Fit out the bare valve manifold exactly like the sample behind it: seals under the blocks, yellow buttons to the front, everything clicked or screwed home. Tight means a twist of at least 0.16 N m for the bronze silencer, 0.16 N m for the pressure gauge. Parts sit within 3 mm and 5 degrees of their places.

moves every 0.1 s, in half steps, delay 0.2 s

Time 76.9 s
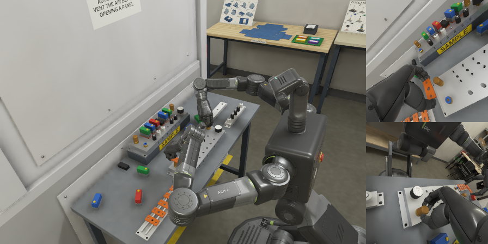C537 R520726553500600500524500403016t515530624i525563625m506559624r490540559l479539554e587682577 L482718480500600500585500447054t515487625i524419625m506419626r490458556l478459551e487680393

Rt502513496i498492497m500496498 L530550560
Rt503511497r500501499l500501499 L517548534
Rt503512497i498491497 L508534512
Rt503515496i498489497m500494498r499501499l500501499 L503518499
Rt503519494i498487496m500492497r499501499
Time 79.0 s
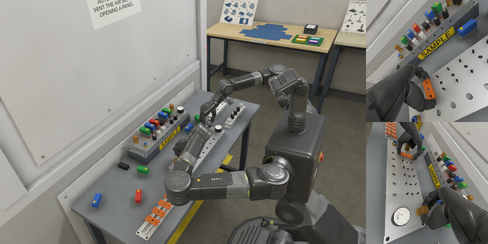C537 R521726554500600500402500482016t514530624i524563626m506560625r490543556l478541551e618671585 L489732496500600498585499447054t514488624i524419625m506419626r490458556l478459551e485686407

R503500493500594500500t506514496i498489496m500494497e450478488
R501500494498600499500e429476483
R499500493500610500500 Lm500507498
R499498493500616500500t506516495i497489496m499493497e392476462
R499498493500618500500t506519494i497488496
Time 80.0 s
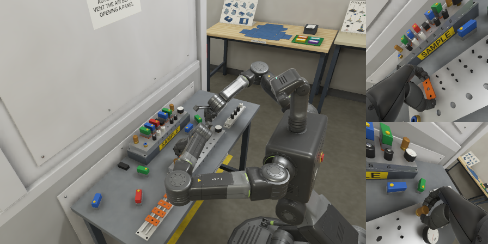C537 R522726553500600500498500600016t515530624i523563625m506559624r490543556l478541551e584661571 L489732496500600498585499447054t514487625i523419626m506419625r490457556l478458551e485686407

Li500506499
Rt506519493 Lt502487498
Rt504514496i499490497m500495498 Lt501490499i500505499m500506499
R496498498500502500500t501505499i500497499m500498499 Lt500497500i500501500m500502500
R496498498500498500500t500499500i500501500m500501500 Lt500501500i500499501m500499500
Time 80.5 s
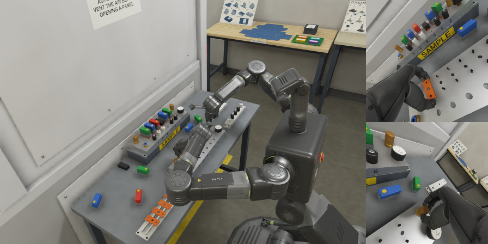C537 R522726553500600500506500600016t515530624i523563625m505559624r490543556l478541551e583660570 L489733496500600498585499447053t515487625i524419625m506419625r490457556l478458551e485686407

R496498498499472502500i500502500 L501496498t500501500i500498501m500498500
R498498499499438502500t501498500i500502500m500502500 Lt500501500i500498500m500498500
R501498498500410500500t501498500i500502500m500502500e568500538 Lt500502500i500497500m500498500
R503498499500392500500t501497500i500503500m500502500 L502494501t500506500i500494500m500495500r500501502l500501501
R503498499500382500500m500502499e604516547 L502482501t500505500i500494500m500496500
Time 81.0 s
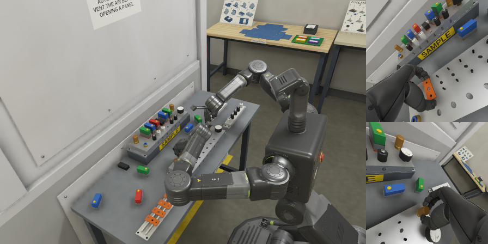C537 R521727553500600500480500598022t515528624i524565625m505563625r490543556l478541551e590660574 L488732495500600498585499447058t514489625i524417626m506416625r490457556l478458551e485686407

R503496499499382502500t500499500 L501470498t501503500i500497500m500498500r500501505l501502505
R503496499499390502500m500502500r500499502l500499501e591522531 L498456486t501503500i500497500m500497500r500501504l501501503e503490499
R504498500499400502500m501503501r500498503l500499503e573514518 L491448472i500499500r500501507l501501506e502478472
R503498499499410502500r500497505l501498506 L484450462l500501504e503474460
R500496500499416502500m501502501r500499506 L480458451r500501504l500501504e506478448
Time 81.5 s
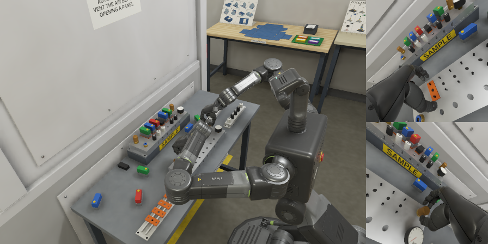C537 R521727553501600500407500537027t515525624i524568625m505565624r490543557l478541551e613664583 L488726494500600498585499447069t515495625i524410626m506412625r490459561l479460555e485683405

R500500500499420502500r500500504l501500503 L480468447r500500502e508490444
R498496499499422502500r500501503l500500502e503536508 L477474443e510492434
R500498500500420500500r500500502l500500502e487562509 L477488439
R500498500500418500500r500500502l500499502e473574507 L475496436
R502500501500408500500l500500502e453574501 L471500425501500498500
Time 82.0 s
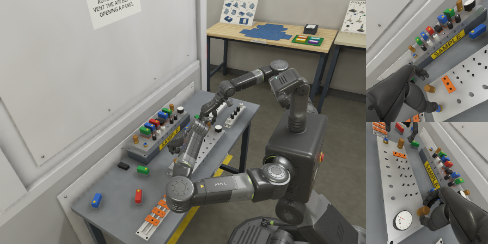C537 R521726553500600500406500467028t515525624i524568625m506568625r490541564l478540557e617672585 L483717482500600498585499447071t515496625i524410626m506410625r490460566l478461559e487680390

R503500499500396500500r500499501l501500501 L465506409
R501500498500384500500r500499501 L458510395
R499496497500380500500t500499500i500499500m500499500 L458510390502500501500
R499498497500390500500t500504500i500495500m500495500e398502464 L458510390
R501498498502408501500 L459510393
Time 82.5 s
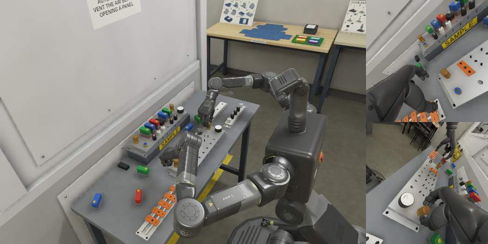C537 R521726553500600500465500406028t515525624i524568625m506568625r490540566l479539559e600684583 L474719460500600499585499447071t515496625i524410626m506410625r490460566l478461559e498683366

R502496501503438499500i500495500m500495500 L459510393
R504498502503472499500t500499500i500499500m500499500 L460510396
Rt501511497i499494498m500495498r500500499l500500499 L460510396
Rt502523492i498489496m500490495r500500497l500500497 L460512396
Rt503529489i498485495m499487494 L462518401
